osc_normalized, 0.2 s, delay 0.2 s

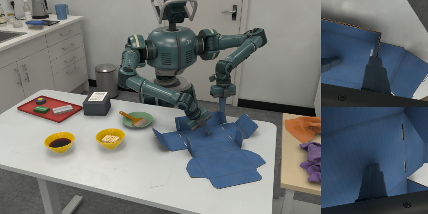R 552 20 16, 6 57 -82, -1 82 57, 0. L 486 111 91, 8 0 -100, -1 100 0, 0. Base. Camera 1720 -516 811, -86 22 -46, 26 97 -2

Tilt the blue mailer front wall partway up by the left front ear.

[0.000, 0.000, 0.000, 0.000, 0.000, 0.000, 1.00, 0.009, -0.004, 0.030, 0.000, 0.000, 0.000, 1.00, 0.000, 0.000, 0.000]
